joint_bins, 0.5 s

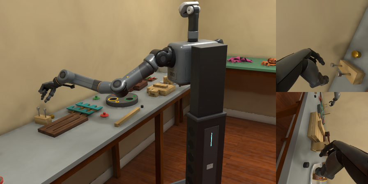R joints 76 -13 106 85 -12 -103 -156, 623 -290 76, 68 9 -73, 6 98 18, 22, tips 17 20 124, 26 73 125, 6 44 75, -13 40 67. L joints -3 56 30 68 22 -45 -12, 386 878 169, -12 60 -79, -90 -40 -17, 22, tips 17 -20 123, 26 -73 125, 6 -44 75, -13 -40 67. Torso joints 747. Base. Camera -1303 942 712, 88 -37 -31, -40 -92 -4

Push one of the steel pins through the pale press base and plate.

131 154 167 81 105 160 100 58 128 128 128 128 128 128 128 128 128 128 128 128 133 116 120 105 119 155 129 58 128 128 128 128 128 128 128 128 128 128 128 128 128 128 128 128
